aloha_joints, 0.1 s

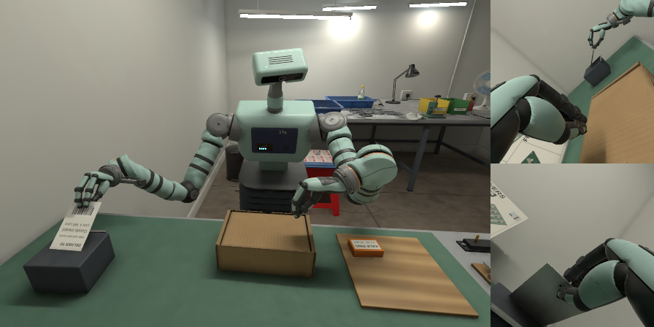R joints 48 24 42 99 66 -59 -19, 683 -447 138, 86 5 -51, 51 3 86, 0, tips 13 32 104, 18 43 105, 3 43 105. L joints 73 22 2 83 103 -100 -4, 654 55 129, 16 -47 -87, -28 82 -50, 0, tips 12 -35 104, 18 -42 105, 4 -41 105. Torso joints 102. Base. Camera 1143 -4 449, -92 -11 -38, -11 99 -1
[1.270, 0.386, 0.042, 1.448, 1.802, -1.747, -0.073, 0.00, 0.012, -0.035, 0.104, 0.018, -0.042, 0.105, 0.004, -0.041, 0.105, 0.845, 0.414, 0.735, 1.721, 1.159, -1.030, -0.332, 0.00, 0.013, 0.032, 0.104, 0.018, 0.043, 0.105, 0.003, 0.043, 0.105, 0.102, 0.000, 0.000, 0.000]

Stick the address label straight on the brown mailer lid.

[1.270, 0.386, 0.042, 1.447, 1.803, -1.747, -0.074, 0.00, 0.013, -0.038, 0.103, 0.017, -0.039, 0.104, 0.004, -0.040, 0.105, 0.872, 0.364, 0.721, 1.810, 1.090, -1.046, -0.270, 0.00, 0.013, 0.034, 0.103, 0.017, 0.042, 0.104, 0.004, 0.042, 0.105, 0.101, 0.000, 0.000, 0.000]
